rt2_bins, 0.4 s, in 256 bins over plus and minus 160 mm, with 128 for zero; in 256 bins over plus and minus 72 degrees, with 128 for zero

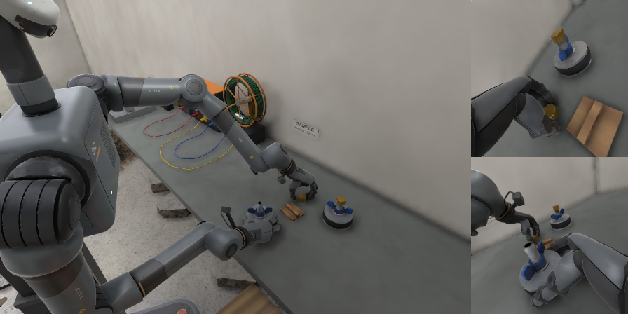R 514 12 879, 30 78 -55, 94 -35 1, 89, tips 16 -8 123, 28 96 125, 6 98 125, -14 43 56. L 708 79 870, 0 1 -100, -98 22 0, 41, tips 17 -18 124, 26 -75 124, 6 -75 124, -13 -40 67. Base. Camera 286 -588 1595, 21 80 -57, 96 -29 -6

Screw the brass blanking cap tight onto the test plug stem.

0 128 128 128 128 128 128 58 128 128 128 128 128 128 128 129 128 128 128 128 128 128 128 128 128 128 174 128 123 128 128 132 128 128 131 128 128 128 128 128 128 128
